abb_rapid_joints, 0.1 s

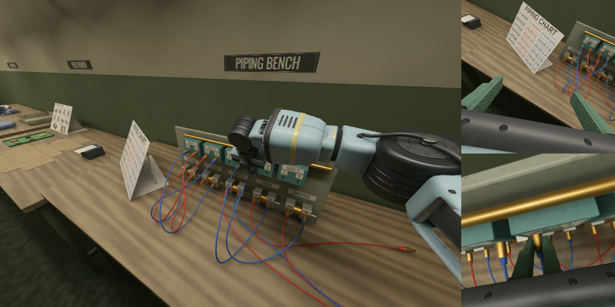R joints 122 10 -101 70 76 -85 89, 639 -82 1069, 42 -22 -88, -47 -88 0, 15. L joints 81 129 -45 124 121 -41 -5, 358 516 1252, 83 -9 -55, -11 -99 0, 110. Torso joints 463. Base. Camera 166 1 1406, 87 0 -49, 0 -100 0
T_ROB_R: MoveAbsJ [121.7,10.2,-101.2,70.4,76.4,-84.8,89.2], vmax, fine, tool0;
T_ROB_R: g_MoveTo 14.6;
T_ROB_L: MoveAbsJ [80.8,129.4,-45.3,123.6,120.8,-40.6,-4.9], vmax, fine, tool0;
T_ROB_L: g_MoveTo 110.0;
Set_torso [462.6];
Set_base [0.0,0.0,0.0];

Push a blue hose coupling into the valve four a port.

T_ROB_R: MoveAbsJ [121.7,10.6,-101.4,71.1,75.3,-84.3,89.8], vmax, fine, tool0;
T_ROB_R: g_MoveTo 0.0;
T_ROB_L: MoveAbsJ [80.5,129.2,-45.1,123.5,120.6,-40.6,-4.6], vmax, fine, tool0;
Set_base [0.1,0.0,0.0];
